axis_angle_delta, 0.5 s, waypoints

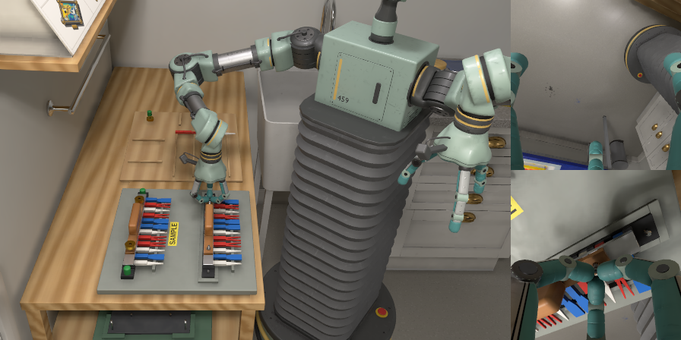R 418 -267 865, 0 0 -100, -94 35 0, 6, tips 0 -11 132, 10 5 133, -9 6 133. L 511 367 1260, 0 0 -100, 0 -100 0, 142, tips 0 82 147, 71 -41 147, -71 -41 147. Base. Camera 1352 494 1818, -69 -45 -57, -59 81 7

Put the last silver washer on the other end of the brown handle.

right position: 0.0 0.0 -0.4; gripper: 0.0; thumb: 0.0 0.3 -0.2; index: -0.6 -0.3 -0.4; middle: 0.4 -0.3 -0.4
left position: 0.0 0.0 0.0
base: 0.0 0.0 0.0
